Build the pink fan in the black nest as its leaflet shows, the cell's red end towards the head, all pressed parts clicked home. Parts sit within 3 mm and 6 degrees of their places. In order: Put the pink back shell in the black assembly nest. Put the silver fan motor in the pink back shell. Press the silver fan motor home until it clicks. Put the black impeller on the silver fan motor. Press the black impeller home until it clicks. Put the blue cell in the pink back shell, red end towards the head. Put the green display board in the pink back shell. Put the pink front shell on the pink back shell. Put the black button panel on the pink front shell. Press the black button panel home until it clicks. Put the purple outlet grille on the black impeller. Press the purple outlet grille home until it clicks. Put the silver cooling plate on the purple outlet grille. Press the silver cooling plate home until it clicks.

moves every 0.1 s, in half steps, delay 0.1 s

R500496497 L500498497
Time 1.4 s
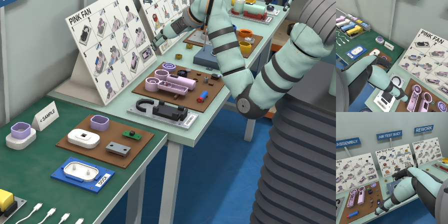C529 R610649717432562461454506589080t513490603i518589604m503590605e715651690 L516655636491565575577457546081t513510603i518411604m503410605e573669575

B500504502
B500513507
B499525513
B499537519
B499548524
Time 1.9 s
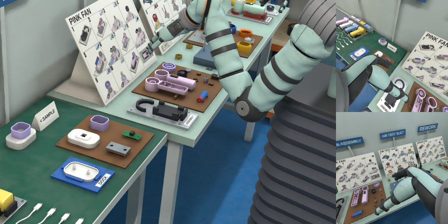C529 R600650708433561458451506587080t513490603i518589604m503590605e705651685 L510654624488566574576457550081t513510603i518411604m503410605e568669563

L495498488 B498556528
B497560530
B497562531
B497560531
B498556529
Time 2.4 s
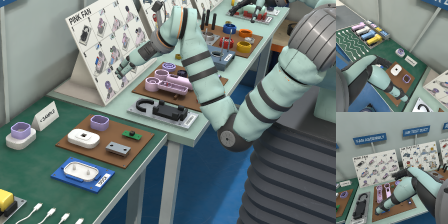C529 R570649674439562451442506581080t513490603i518589604m503590605e679651664 L490655579480565573569457558081t513510603i518411604m503410605e556669528

B498550525
B499541521
B499530515
B500518509
hold
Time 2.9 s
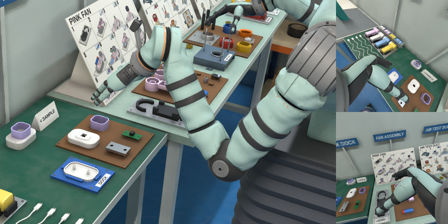C529 R554649651442562447436505577080t513490603i518589604m503590605e663651650 L481655551475565572565456562081t513510603i518411604m503410605e551669506

hold
hold
hold
hold
hold
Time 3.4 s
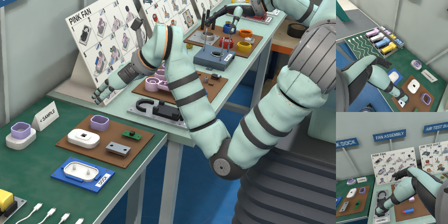C529 R555650653442562447436506577080t513490603i518589604m503590605e663651650 L482654553475566571565457562081t513510603i518411604m503410605e551669506

hold
hold
hold
hold
R501500497e503496505 L501500497
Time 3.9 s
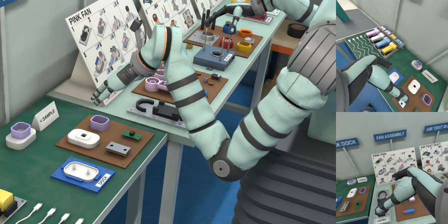C529 R555650653442562447436506577080t513490603i518589604m503590605e663651650 L482654553475565571565457562081t513510603i518411604m503410605e551669506

R500510496e512488516 L500512496e500514500
R501524497e518488527 L500528496e499530503
R501538497e516496528 L501540497e499544503
R501550497e514506520 L502550499e500550500
R500550500500500500500e509514516 L500550500e500550500
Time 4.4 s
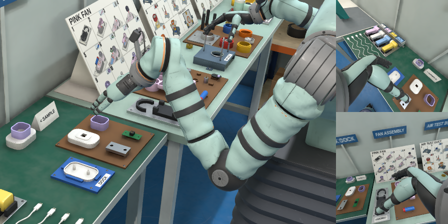C529 R555659652442562447436506577080t513490603i518589604m503590605e667650655 L482664553475566571565457562081t513510603i518411604m503410605e551678505

R502542499e505516513 L501544497500500500500e498548504
R501536497e505518513 L501538497e498546508
R501534497e504518511 L501534497e496544509
R502534496e503518510 L501534497e498544508
R501530495e503514510 L502532496e497544511
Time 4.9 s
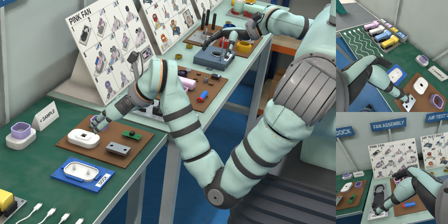C529 R555671653442562447436506577080t513490603i518589604m503590605e668655658 L481676553475566571565457563081t513510603i518411604m503410605e550691506

R502522496e504508514 L502522496e493542520
Re503498512 Le494524517
L502496499
hold
hold
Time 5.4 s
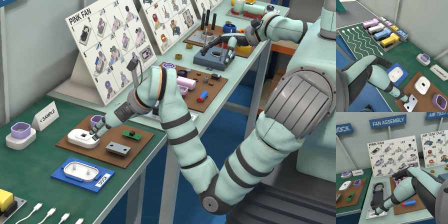C529 R555674653442562447436506577080t513490603i518589604m503590605e669656660 L482679553475566571565457563081t513510603i518411604m503410605e549697510

hold
E499500
R499498498 E484496
L501498497 E455489
E422482
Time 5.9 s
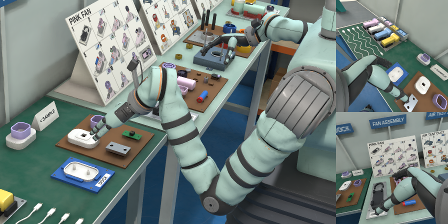C529 R555674653442562447436506577080t513490603i518589604m503590605e669656660 L482679553475566571565457563081t513510603i518411604m503410605e549697510

E399477
E393475
E407478
E438485
hold
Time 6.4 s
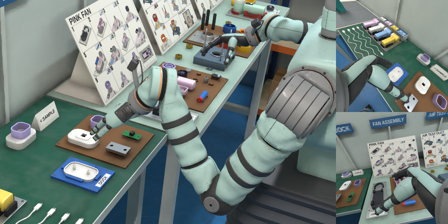C529 R555674653442562447436506577080t513490603i518589604m503590605e669656660 L482679553475566571565457563081t513510603i518411604m503410605e549697510

hold
hold
hold
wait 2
R494510504503514499500t500501501i500499501m500498500
R485524513504528497500t500507501i500493501m500493500
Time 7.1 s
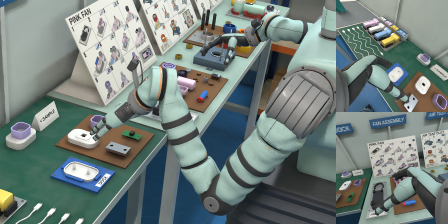C529 R555675653442562448437506578080t513490603i518589604m503590605e668658659 L482679553475566571565457563081t513510603i518411604m503410605e549697510

R477536520504540495500t500511501i500488501m500488500
R470544526507550494500t500514501i500490500m500488500
R465548528507556494500t500506500i500494499m500490500
R464548530507558494500t500505500i500500499m500495500
R464550530506558492500t500503500i500497500m500497500
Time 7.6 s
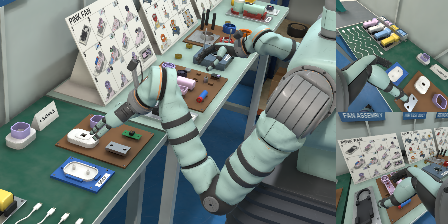C529 R546687661428567479476504597060t513503605i518576606m503575605e652683648 L482679553475566571565457563081t513510603i518411604m503410605e549697510

R462552529504558491500t500511500i500494500m500497500
R463550527504558491500t500502500i500499500m500499500
R465546523504554491500t500505500i500497500m500497500e404542442
R471540520502544492500t500496500i500501500m500501500e418524458
R479530517501534494500t500497500e436514468
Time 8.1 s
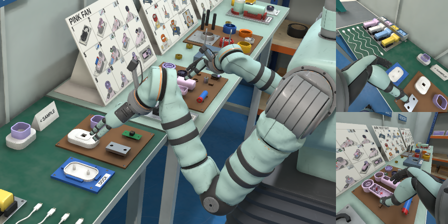C529 R536701670433572518527501596050t513509605i518572606m503572605e627698633 L481679552475566571565457563081t513510603i518411604m503410605e550696509

R489514508502520496500m500501500
R497502501
hold
hold
hold
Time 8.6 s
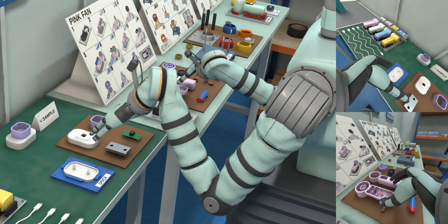C529 R534704672437573527539500592054t513506605i518573606m503573605e622699630 L482679552475566571565457563081t513510603i518411604m503410605e550696509

hold
hold
R504494497
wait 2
R501498498
hold
R494502504
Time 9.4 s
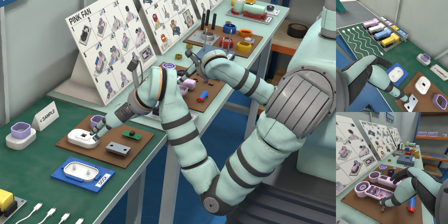C529 R534704672437573527539500592054t513506605i518573606m503573605e622699630 L482679552475566571565457563081t513510603i518411604m503410605e550696509

R482510511
R470518517
R464526521499498502500
R469528519
R481528513e489492519
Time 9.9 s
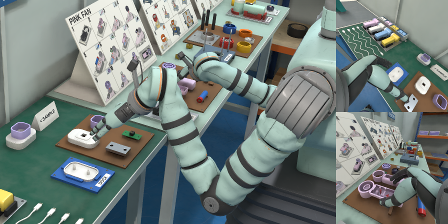C529 R527710677437573526538500592054t513506605i518573606m503573605e617697633 L481679552475566571565457563081t513510603i518411604m503410605e550696509

R490526507
R499520502
R501512498
hold
hold
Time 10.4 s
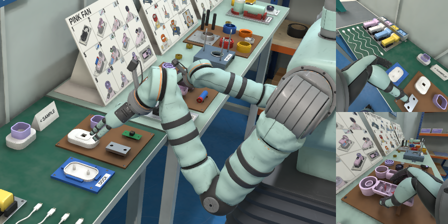C529 R525716678437573526538500592054t513506605i518573606m503573605e616697635 L482679552475566571565457563081t513510603i518411604m503410605e550697510

Rt500502500i500498500m500497500
Rt500505500i500496500m500495500
R503496499m500495500
Rt500504500i500496500m500495500
Rt500504500i500496500m500495500
Rt500504500i500495500m500495500
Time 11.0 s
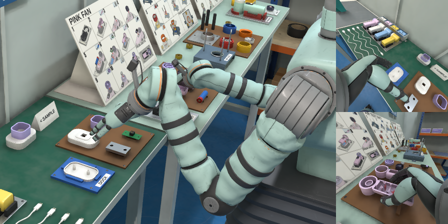C529 R525716678437573526538500593044t513511605i518568606m504567605e617697635 L482679552475566571565457563081t513510603i518411604m503410605e550697510

Rt500504500i500495500m500495500
Rt500504500i500494500m500495500
Rt500504500i500494500m500495500
Rt500499500i500494500m500499500
Rt500501500i500498500m500499500
